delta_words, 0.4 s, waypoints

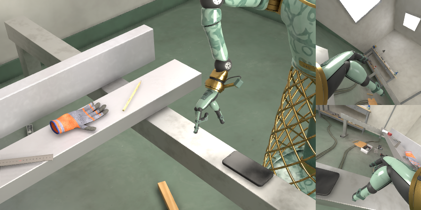R 114 929 1100, 16 92 -36, -90 -2 -44, 61, tips 13 -11 103, 13 89 104, 5 36 63. L 456 767 760, -92 -16 -35, -35 -5 94, 81, tips 13 10 103, 18 -89 104, 3 -89 105. Camera 1016, -3 60 80, 100 5 0

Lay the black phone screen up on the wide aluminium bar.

R right 101 down 50 near 104 ccw 18 tipright 1 close 1t500500500i500500500m500500500 L right 0 tipaway 0
